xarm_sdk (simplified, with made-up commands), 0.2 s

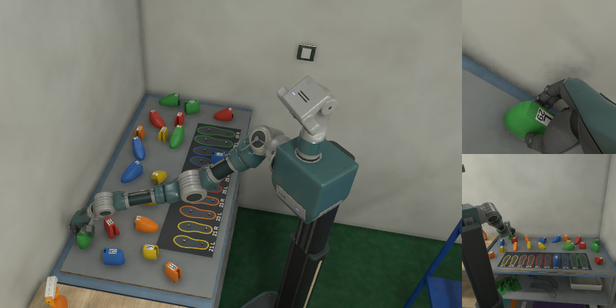R 615 -536 62, 0 0 -100, 63 -77 0, 36, tips 15 22 124, 23 72 125, 6 73 125, -10 40 60, -21 40 54. Base. Camera 876 605 1519, -47 -56 -68, -80 60 7
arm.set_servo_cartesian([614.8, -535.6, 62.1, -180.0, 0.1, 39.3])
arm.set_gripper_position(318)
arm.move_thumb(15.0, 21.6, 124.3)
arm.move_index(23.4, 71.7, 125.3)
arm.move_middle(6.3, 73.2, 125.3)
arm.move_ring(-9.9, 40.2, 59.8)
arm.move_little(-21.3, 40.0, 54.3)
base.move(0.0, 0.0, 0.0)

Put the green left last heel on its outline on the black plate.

arm.set_servo_cartesian([615.0, -535.6, 100.0, -180.1, 0.0, 39.3])
arm.set_gripper_position(189)
arm.move_thumb(18.1, 55.2, 112.2)
arm.move_index(21.2, 51.2, 119.4)
arm.move_middle(5.7, 56.6, 119.5)
arm.move_ring(-9.9, 41.3, 57.0)
arm.move_little(-21.3, 41.0, 52.5)
base.move(-0.2, -0.1, 0.0)
